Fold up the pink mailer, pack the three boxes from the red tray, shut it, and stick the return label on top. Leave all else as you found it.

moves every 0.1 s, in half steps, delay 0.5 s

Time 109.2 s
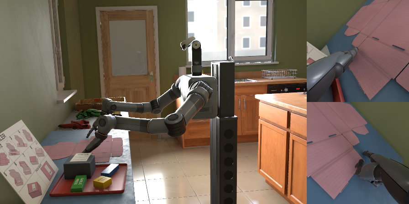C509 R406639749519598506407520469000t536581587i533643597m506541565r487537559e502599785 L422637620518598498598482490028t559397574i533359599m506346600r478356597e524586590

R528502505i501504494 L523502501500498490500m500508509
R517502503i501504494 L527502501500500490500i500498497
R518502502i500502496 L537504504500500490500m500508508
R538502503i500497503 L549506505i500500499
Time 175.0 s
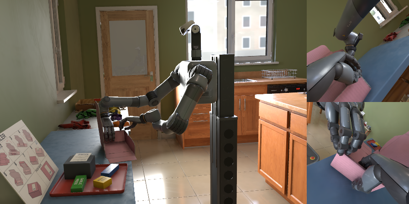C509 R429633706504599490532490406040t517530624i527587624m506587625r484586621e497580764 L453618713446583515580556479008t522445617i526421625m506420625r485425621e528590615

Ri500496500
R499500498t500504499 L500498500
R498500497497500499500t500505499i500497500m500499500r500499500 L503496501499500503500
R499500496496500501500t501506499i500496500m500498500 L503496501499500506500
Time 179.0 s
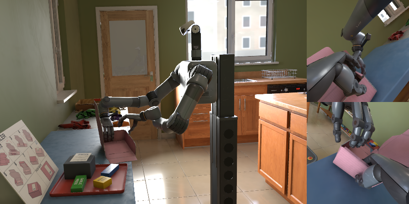C509 R428633707504599488529488405003t517549619i526569624m506570623r485570620e497581764 L452615709444582512580557483052t517488623i527419625m506419625r484419621e529590614

hold
hold
hold
R500502500t504518492i499485496m500493498r500496499
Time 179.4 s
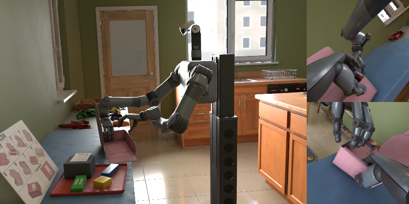C509 R428633707504599488529488405003t517549620i525568624m506569623r485569620e497581764 L451616708444582512580557483052t517488623i527419625m506419625r484419621e529590613

R500504500t503514494i499487496m500495498r500496499 L500502500
R500506500t503511495i500489497r500497499 L498512504
R500506500t502510496i500490498m500496499r500497499 L498524508
Rt502508497i500491498m500497499 L500526507e496502505
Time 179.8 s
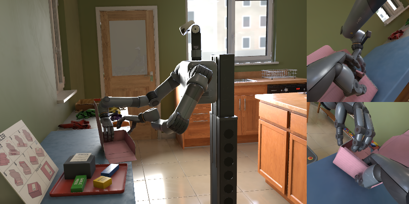C509 R428633707504599488530488405003t517549620i525568624m506569623r485569620e497581764 L450617707444582512580557482052t517488623i527419625m506419625r484419621e529589613

Rt502507497i500492498 L499524503500502500500e498500501
Ri500492498r500498500 L499522498e503500501
Ri500492498 L499528498e504504502
Rt502507498i500492498r499498500 L496532498m500503501e502504503
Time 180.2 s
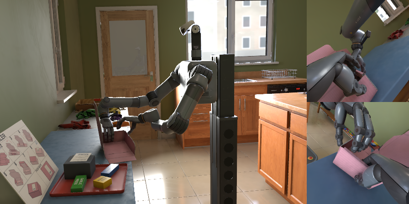C509 R428634707504599488530488405004t517548621i525568624m506569623r485568620e497581764 L450620708444582512580557482052t517488623i527419625m506419625r484419621e529590614

Ri500493498 L496538498m500506501
Ri500493498 L494544495m500508501
Rt502509496i500493498r499498499 L493548493m500511502
Ri500494498r499498499 L491546494m500514502
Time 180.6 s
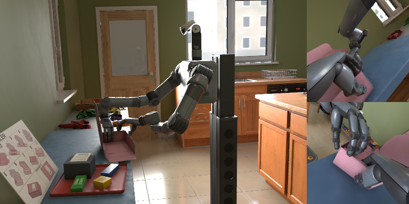C509 R428634707503599488529488405005t517547621i525568624m506569623r486568621e497580764 L450622709442581513579559482055t517488623i527419625m506415624r484419621e529590614

Ri500494498r499499499 Li500503500m500516502
Ri501494499r499499500 Lm500519501
Ri501495499r499500500 Li500505500m500521501
Ri501494499r499500500 Li499506500m500523500
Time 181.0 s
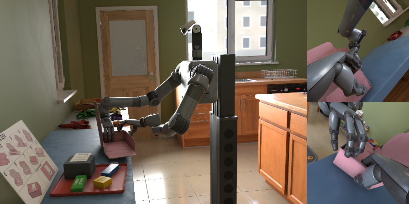C509 R428634707503599488529488405005t516546622i525567624m506568623r486567620e497580764 L451624710440579514576562482059t517488623i527416625m506409624r484419621e530591615

Ri501494499r499499500 L489542488m500525500
Ri501495499r499499500 Li499506500m500526499
Rt503509497i501494499 Lm500527498
Ri501494499 Li499506499m500528497
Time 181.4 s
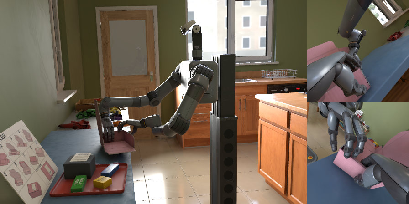C509 R428634707503599488529488405005t516546622i525567624m506568623r486567620e497581764 L451624710439578514576563482059t517488623i527416625m506409625r484419621e530591615

Ri501494499 L492534491m500529496
Rt503510496i501494498 L497514492m500530496
Ri501494498 L507492493m500530495
Rt502509497i501494498 L522472490i500501500e501490480
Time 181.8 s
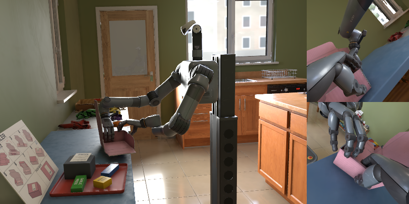C509 R428634707503599488529488405005t516546622i525567624m506568623r486567620e497581764 L451624710439578514575563482057t517488623i527418625m506411625r484419621e530591615

Ri501493498 L533458480i500497501m500521494e505484468
Ri501493498r500498500 L531442467497502492500i500496501m500488502
R503504505i501493498 L523446453495504489500m500482504
R509504513500504500500i501493498 L512454439494506485500m500481503
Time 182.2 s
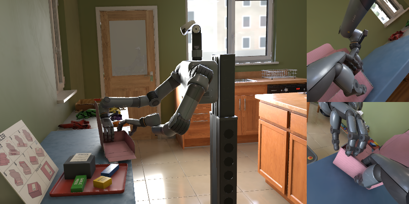C509 R428634707503599488530488405005t517547622i525568624m506568623r486568620e497581764 L451621708441580513578560482049t517488623i526423624m506422626r484419621e530591614

R518504526500508500500i501493499r500497499 L499462431491508480500m500489501
R529504539500510500500i501492499 L486472427489510476500e494428434
R535504544502512499500i501492498 L480480424488512475500e492416435
R534504547502512499500 L478486421489514473500e499412438
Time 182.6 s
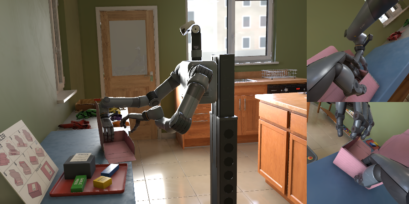C509 R428634707503599488529488405005t517547622i525568624m506568623r486568621e498581764 L458610700448585512582553479048t517488623i527420625m506427624r484419621e532587605

R531506542499510498500i500491498 L478492418490514475500e505410443
R525504534499508498500i500492498 L483494415489516476500
R519504524502506499500 L489496430492514481500
L495498465496506491500
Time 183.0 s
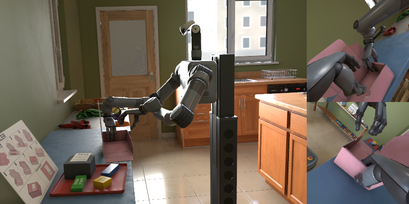C509 R433634714502599488523488403005t517547622i526569624m506568623r486567620e505586772 L456605686462592509587539470052t517488623i527420625m506419624r484419621e532572591

hold
hold
L498500501
Rt501504498i500495499m500498500r500499500 L499500484497504495500
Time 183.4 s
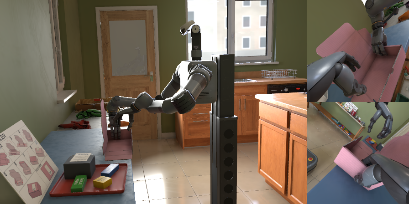C509 R439634721502599488517488402005t517547622i526569624m506568623r486567620e513589778 L453604669479598505588521457052t517488623i527420625m506419624r484419621e534553580

Rt500501500i500499500m500499500r500499500 L497500449494510487500
Rt500499500i500501500m500501500r500501500 L497500422490516482500
R500502500500500500500t500498500i500502500m500502500r500502500 L502500411489518481500
Rt500498500i500502500m500503500r500503500 L505500412491518480500
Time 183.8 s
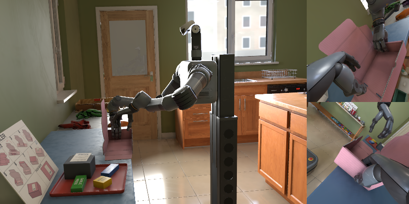C509 R439634721502599488516488402005t517547622i526569624m506568623r486567620e513590779 L453604668480598505588520457052t517488623i527420625m506419624r484419621e534552580

R502500499t500497500i500503500m500503500r500503500 L505500412491518480500
R502498499t500486501i501508500m500508501r499508500 L508502412490518478500
Rt500475501i501513500m500514501r499513500 L511502413490516478500
Rt500472501i502516500m500518501r499515501 L511502432492512481500
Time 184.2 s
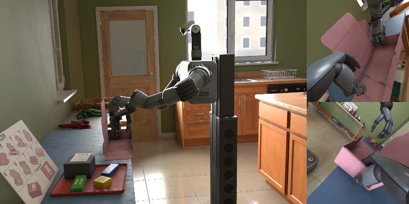C509 R439634721502599488516488402008t517545622i526571624m506569623r486568620e513590779 L453604653491600499584507446052t517488623i527420625m506419624r484419621e538539575

Rt499474500i502517500m500519500r498518500 L506500467
R500498500t499478500i502517500m500518500r498518500
Rt500482500i501514499m500515500r499516500
R500500500i501507500m500508500r499508500
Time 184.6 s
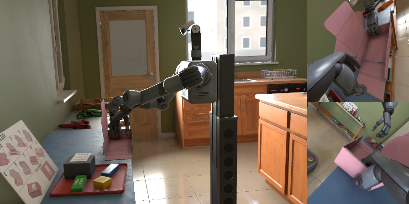C509 R439634721502599488516488402030t517532623i526579625m506578624r485577620e513590779 L455605634506600492576490436052t517488623i527420625m506419624r484419621e542528574

Ri500501500m500501500r500501500
Rt500498500i500497501m500497500r500497500 Lt514486501i501487500m500510501r501511500
Ri500496500m500496500r500496500 Lt518479500
Ri500498499m500496500 Lt517467491i502483498m500515495r501515497
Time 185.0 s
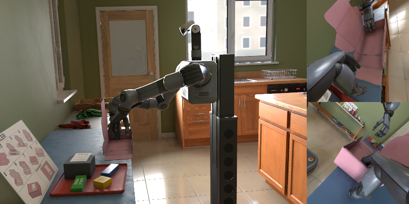C509 R439633721502599488516488402083t516502624i529602625m506602625r483599621e513590779 L456605629510599491574486434052t517488623i527420625m506419624r484419621e542526574

Ri500502499m500496500r500498500 Lt511463483i502483496m500515494r501515495
Ri500501499m500497500 Lt505465480i502484496m500515494r501515495
Ri500499499m500498500 Lt500471476i502484494m500514492r501514494
Lt498477479i502484493m500513492r501513493
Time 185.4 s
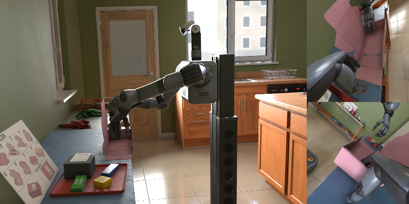C509 R439633721502599488516488402087t517496624i528599626m506602625r483599621e513590779 L456605629510599490574486434042t528477624i528409625m506426625r485427621e542526574

Lt498485484i502485492m500512491r501513492
Li502487492m500511491r501512491
Lt500497497i501489492m500511490r501511490
Lt500499500i501490492m500510489r501510490
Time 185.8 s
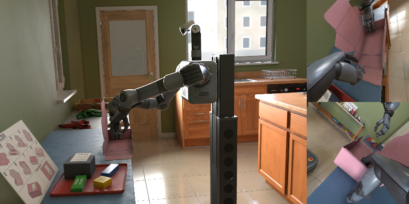C509 R439633721502599488516488402085t517496624i528598625m506598625r483597621e513590779 L456605629510599490574486434000t539434603i530389620m506445617r487445615e542526574

Lt500499500i501491492m500509489r501509489
Li501492492m500508488r501508489
Lt500500499i501493492m500506489r500507488
Li501495494m500503491r500506488e503518498
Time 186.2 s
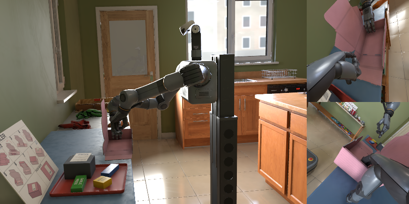C509 R439633721502599488516488402084t517496624i528597624m506598625r483597621e513590779 L456605629510599490574486434000t537419588i532371610m506460605r488461603e542526574

Re502496499 L500500500500502500500m500501493r500504491e509536496
Re500502500 Lm500499495r500501493e512544497
Lm500499495r500499495e509546499
Lm500498495r500499495e510554500
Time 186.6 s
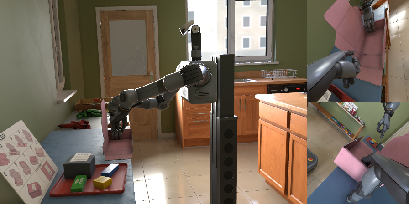C509 R439634721502599488516488402084t517496624i528597624m506598625r483597621e513590779 L456605629510599490574486434000t537418588i533360600m506471590r489472589e542526574

L501500502m500498495r500498495e509560503
L501500502m500498496r500498496e513566505
Lm500498496r500498496e511568509
Lm500498496r500498496e510572515
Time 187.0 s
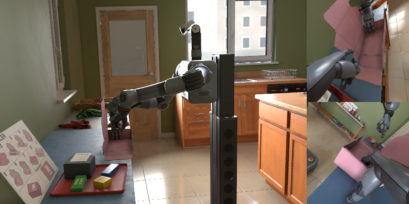C509 R439634721502599488516488402084t517496624i528597624m506597625r483597621e513590779 L456605629510599490574486434000t537419587i533358597m506471582r489475578e544535573

Lm500498496r500498496e507578522
Lm500497496r500498496e508584529
Lm500497496r500497496e504586538
L501500502m500497497r500497496e502584545
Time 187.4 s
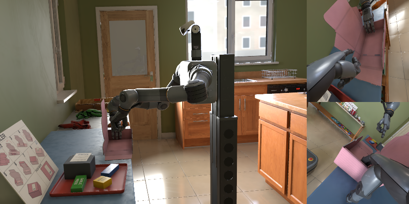C509 R439633721502599488516488402084t517496624i528597624m506597625r483597621e513590779 L456605629510599491574486434000t537419587i533358597m506469576r488473572e547549574

Lm500497497r500497497e499582552
Lm500497497r500497497e496562544
Lm500497497r500497497
Lm500497498r500497497
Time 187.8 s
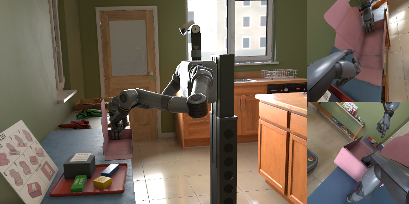C509 R439633721502599488516488402084t517496624i528597624m506597625r483597621e513590779 L456605629510599491574486434000t537419587i533358597m506465570r488470567e549567580

L500500500r500497497
hold
L500500500
R508498494507502500500 L497506488499506498500
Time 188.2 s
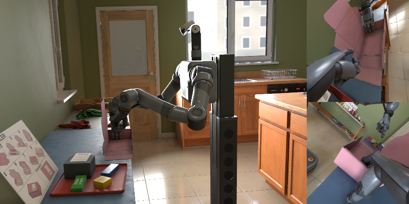C509 R439634721502599488516488402084t517496624i528597624m506597625r483597621e513590779 L456605629510599491574486434000t537419587i533358597m506461566r487466562e549579589

R520494484518506502500 L491516470498514497500
R529492475527508504500 L488522457498518497500
R529490475527510504500 L488524455498518497500
R524498479524508503500 L487524456496518498500
R520506484518506502500 L483524461496518498500
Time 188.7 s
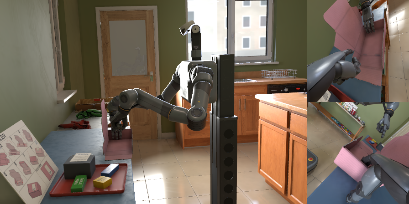C509 R440633720502599490516490402084t517496624i528597624m506597625r483597621e513590779 L456605628510599490573485433000t537419587i533358597m506459565r487463559e549579588

R510514490511504502500 L480524463496518498500
R505522497 L480524463496520498500
R501518502 L474526472499518498500
L462528483500516500500
